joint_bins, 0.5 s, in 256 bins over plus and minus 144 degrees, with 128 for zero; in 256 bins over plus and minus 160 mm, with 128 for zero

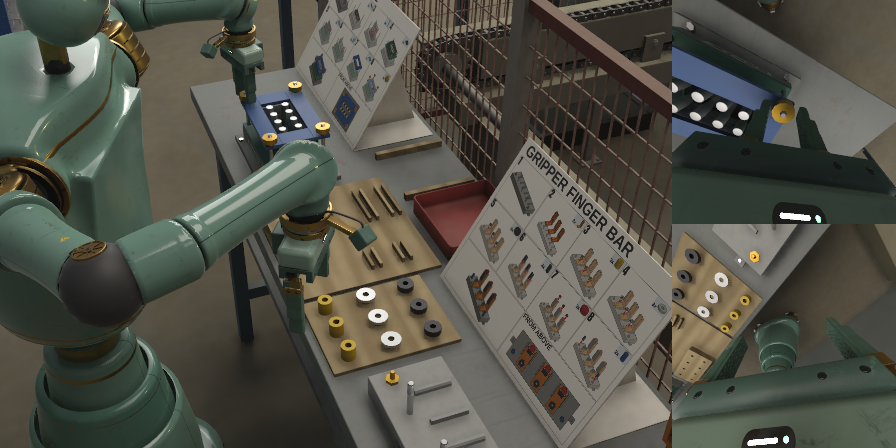R joints 121 49 -104 104 -110 111 -153, 471 -246 220, 0 -1 -100, -17 -99 1, 110. L joints 122 119 -107 128 127 -124 -87, 243 504 117, 1 0 -100, -62 78 -1, 37. Torso joints 324. Base. Camera 607 -1144 1041, -8 79 -61, 100 9 -2

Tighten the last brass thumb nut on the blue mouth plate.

128 128 128 128 128 128 128 255 119 127 133 128 126 136 178 86 129 128 128 128
